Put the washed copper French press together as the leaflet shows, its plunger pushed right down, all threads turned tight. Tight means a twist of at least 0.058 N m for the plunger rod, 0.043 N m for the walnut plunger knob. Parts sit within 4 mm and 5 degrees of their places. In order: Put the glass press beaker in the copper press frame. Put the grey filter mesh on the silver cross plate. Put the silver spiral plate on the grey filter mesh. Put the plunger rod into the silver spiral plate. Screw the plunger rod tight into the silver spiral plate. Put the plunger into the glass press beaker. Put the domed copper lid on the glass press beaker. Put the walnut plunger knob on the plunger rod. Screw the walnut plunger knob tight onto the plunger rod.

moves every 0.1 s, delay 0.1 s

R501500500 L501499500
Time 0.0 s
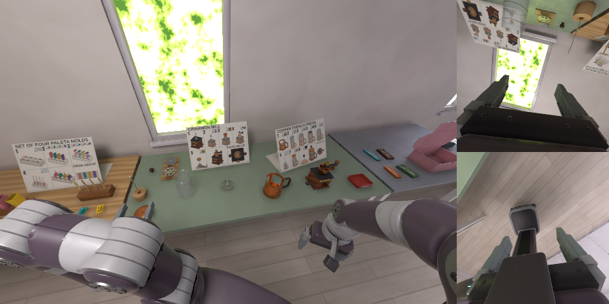C540 R579646298500600500594500465094e567538253 L419642335491507599401505491094e425569277

R501498500 L501497500
R501493500e500493500 L501493499e500494500
R501487499e500486500 L501486499e499488500
R501481499e500481501 L500480499e499481500
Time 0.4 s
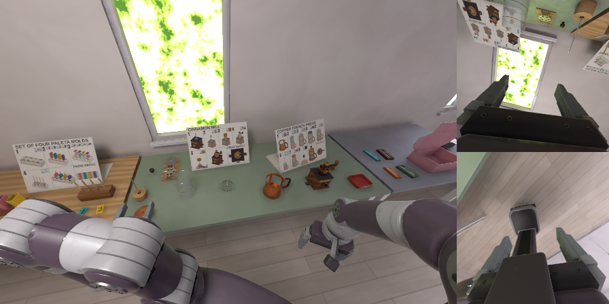C540 R579646298501600500594500465094e567537252 L419641335491507599401505491094e425569276

R501476499e499478498 L500476500e502476500
R501472500e499477496 L501472500e504473500
R501475500e499478498 L501475500e502476500
R501479500e500479500 L501478499e500479500
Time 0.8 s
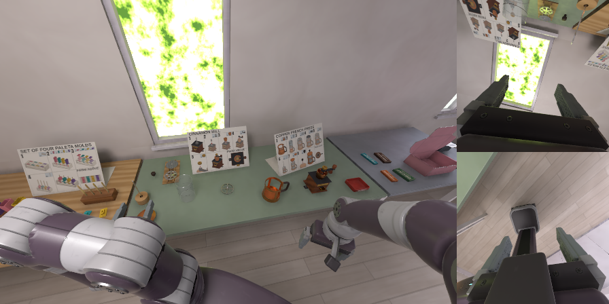C540 R579644298501600500594500465094e567537251 L419640335491507599401505491094e426567277

R501480500e500479501 L501478500e499479500
R501479500e500479500 L501478500e500479500
R501478500e500479499 L501478500e500479500
R501480499e500479500 L501479499e499480500
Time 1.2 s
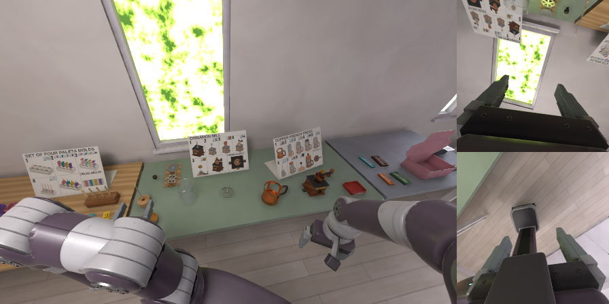C540 R579644298501600500594500465094e567537251 L419640335491507599401505491094e426567276

R501479499e500479500 L501478499e500479500
R501479499e500479500 L501479500e500480500
R501480500e500479501 L501480500e499481500
R501480500e500479501 L501479500e499480500
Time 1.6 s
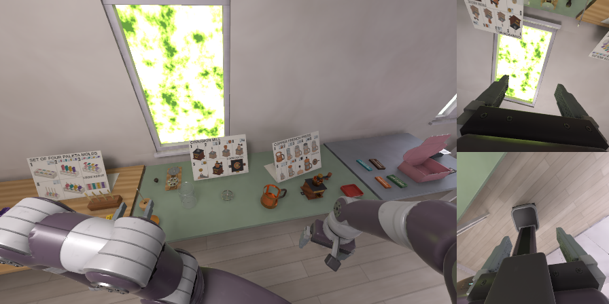C540 R579644298500600500594500465094e567537251 L419640335491507599401506491094e426567277

R500479500e500479500 L501478500e500479500
R501479500e500479500 L501479499e500480500
R501483499e501480503 L501483499e497484500
R501490499e502485505 L501489500e496490501
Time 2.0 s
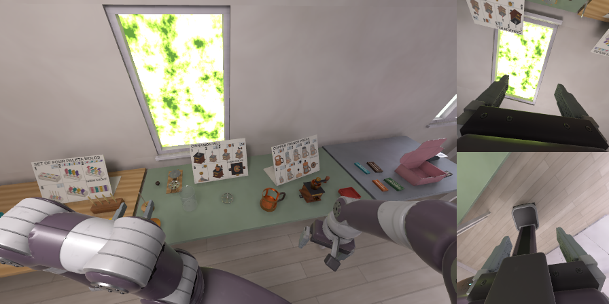C540 R579644298501600500594500465094e567538251 L419640335491507599401506491094e426568276

R501496500 L501495500
hold
hold
hold
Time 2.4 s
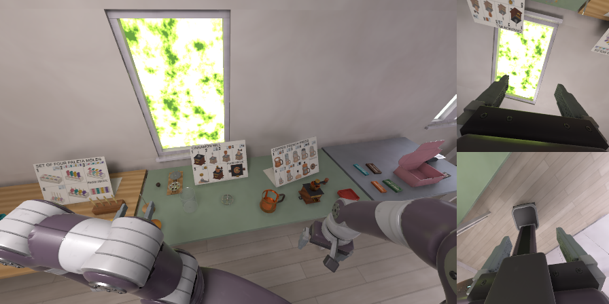C540 R579646298500600500594500465094e567538253 L419642335491507599401506491094e425569276

hold
L502499503499499497500
L503500507498497492460
L504500514496494486460
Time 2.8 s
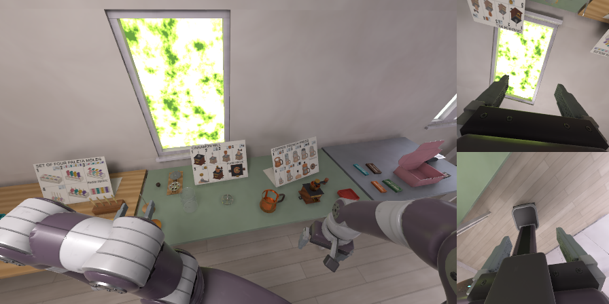C540 R579646298501600500594500465094e567537253 L419642337489509599401511489074e426568279

L504501522495492482460
L503501530496490477500
L501501535497487474500
L500500538499485472500
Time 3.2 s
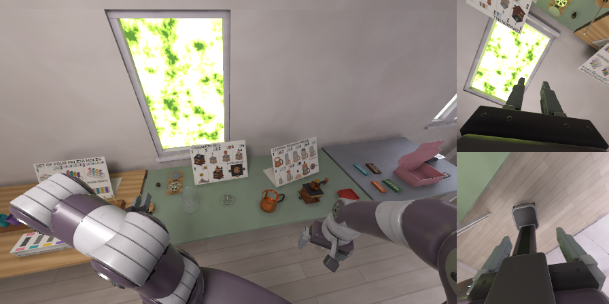C540 R579646298501600500594500465094e567537253 L419643349480519596412540474034e432563291

L499500539502484472500
L498499540505482471500
L497498540508480470500
L497498539511478468500
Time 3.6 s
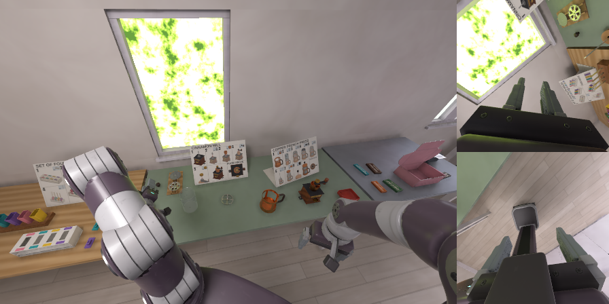C540 R579646298501600500594500465094e567537252 L418643364468524591440570460034e440561303

L498499538514477468500
L499501537517475467500
L502505535519475466500
L509512529519476466500
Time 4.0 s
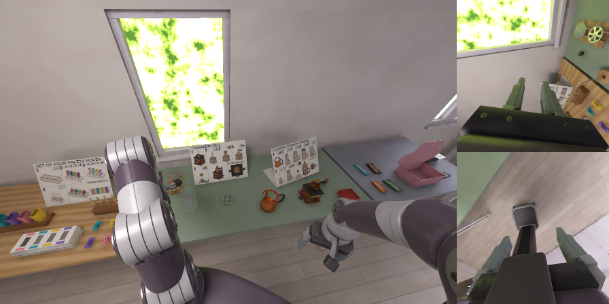C540 R579646298501600500594500465094e567537252 L416643380449525583493594468034e451562316

L515521523518476466500
L523531517516477467500
L529539512514479468500
L533543508514479469500
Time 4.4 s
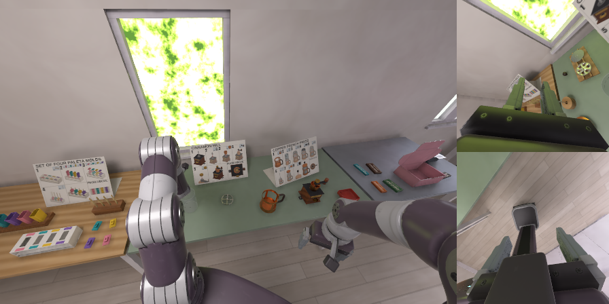C540 R579646298501600500594500465094e567537252 L423654390437533570545589499034e462568326

L534545507515478470500
L535545506516476470500
L535545506517474470500
L534545506519473471500
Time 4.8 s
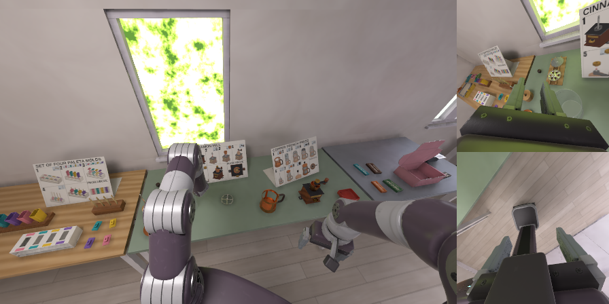C540 R579646298501600500594500465094e567537252 L439676394433549556573553543034e477583337

L533544506520473472500
L530538506518475475500
L525530505515479478500
L517521502511485484500
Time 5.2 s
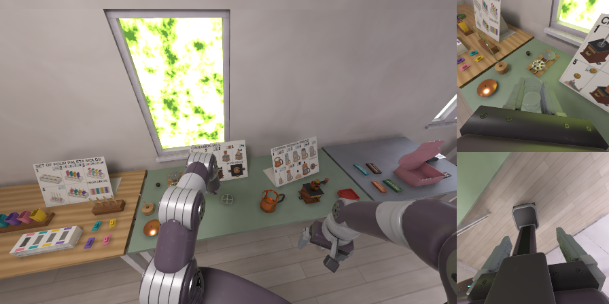C540 R579646298500600500594500465094e566537252 L450691397433558546564515575034e484594341

L510512501507490490500
L505505500503495495500
hold
hold
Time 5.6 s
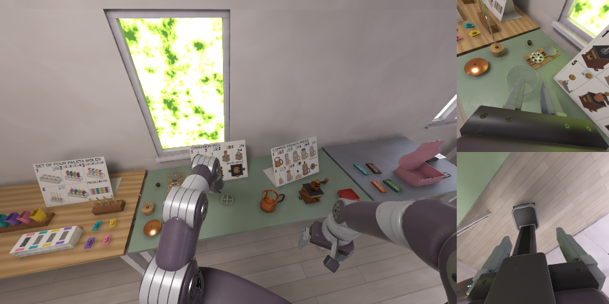C540 R579646298500600500594500465094e567537252 L454697398435563543555500584034e487599342

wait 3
L500498498
hold
L500498498
hold
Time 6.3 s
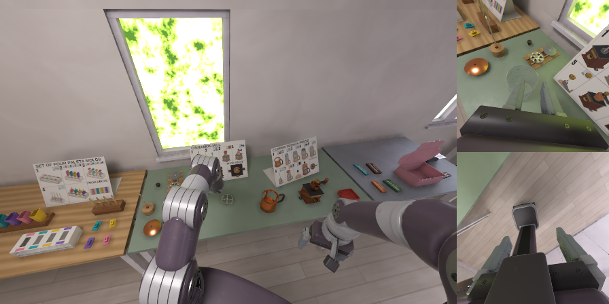C540 R579646298500600500594500465094e566537252 L454696397435563543555500584034e486598342

hold
L498502501
L496505505
L492510510
L489516514
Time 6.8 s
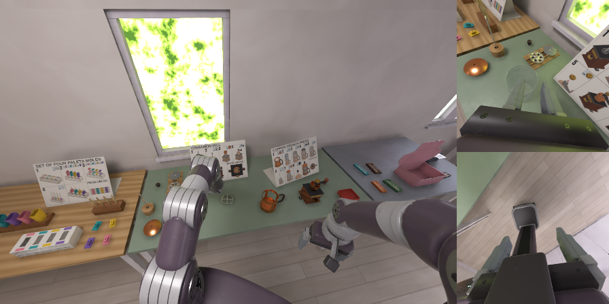C540 R579646298500600500594500465094e566537252 L453698399435563543555500584034e485601343

L487519516
L487521516
L488521514
L490520511
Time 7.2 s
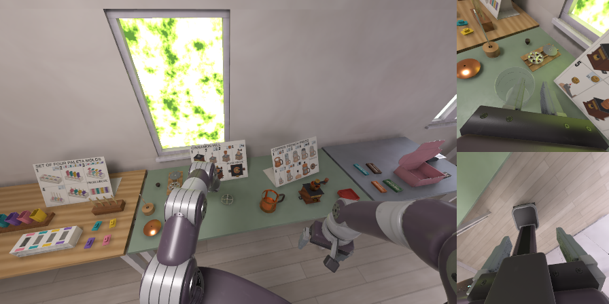C540 R579646298500600500594500465094e567537252 L448706405435563542555501584034e482610345

L492518507
L494516504
L496511502
L498506500
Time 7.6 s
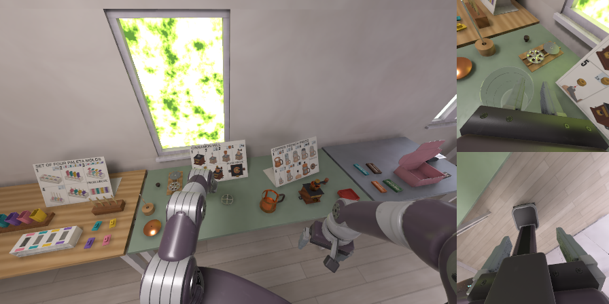C540 R579646298500600500594500465094e567537252 L444714409435563542555501584034e479620346

L499502499
hold
L500499499
L500499499501500500466
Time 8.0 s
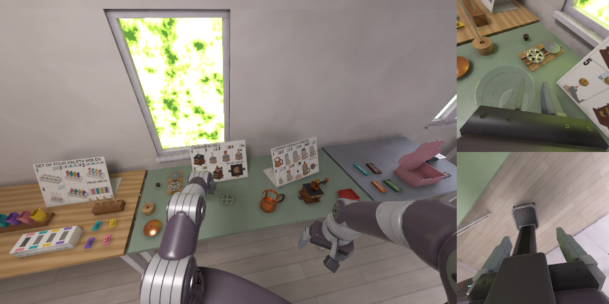C540 R579646298500600500594500465094e567537252 L443716409435563543555500584034e479622346

hold
hold
hold
hold
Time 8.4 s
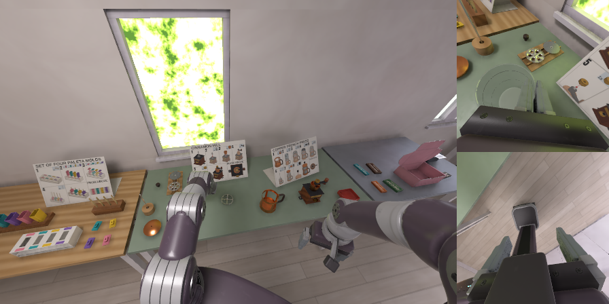C540 R579646298500600500594500465094e567537252 L443716409435563543555500584010e479622346

hold
L501495499
L501489498
L502481498500501500500
L505474498500502500500
L512467496499503500500
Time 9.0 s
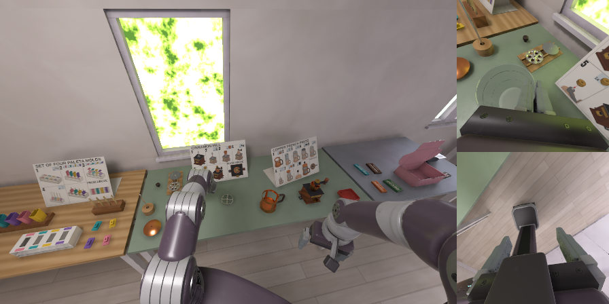C540 R579646298500600500594500465094e567537252 L444711409436563544556499583010e479615345

L519463494500505500500
L528461491500508501500
L534461489500509501500
L539461489500510500500
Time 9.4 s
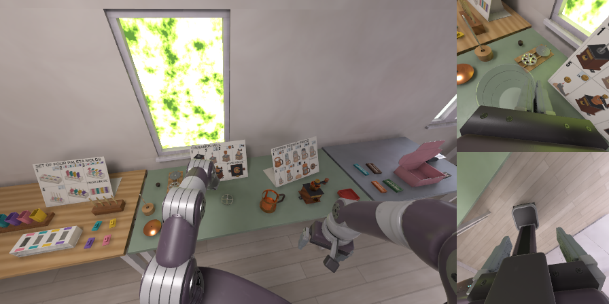C540 R579646298500600500594500465094e567537252 L451698407439563549562499578010e483602343

L541462489500512500500
L541463488499512501500
Re500501501 L541463488499512501500e518464483
L543467488500513500500
